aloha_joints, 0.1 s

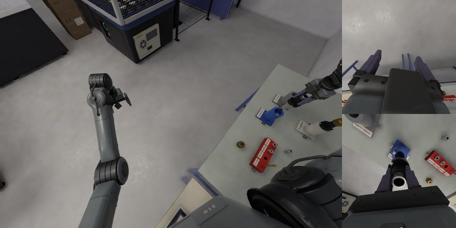R joints 1 104 -38 52 -68 34 -12, 199 -838 251, 1 0 -100, -91 42 0, 36. L joints 46 -12 -6 64 -11 -112 24, 635 87 222, 0 0 -100, 0 -100 0, 94. Torso joints 550. Camera 215 -27 802, 38 -19 -90, -45 -89 0
[0.807, -0.215, -0.102, 1.120, -0.199, -1.952, 0.410, 1.00, 0.018, 1.816, -0.671, 0.902, -1.182, 0.597, -0.204, 0.38, 0.550]

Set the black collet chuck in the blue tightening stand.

[0.807, -0.216, -0.102, 1.117, -0.198, -1.950, 0.411, 1.00, -0.004, 1.824, -0.652, 0.898, -1.188, 0.601, -0.204, 0.00, 0.551]
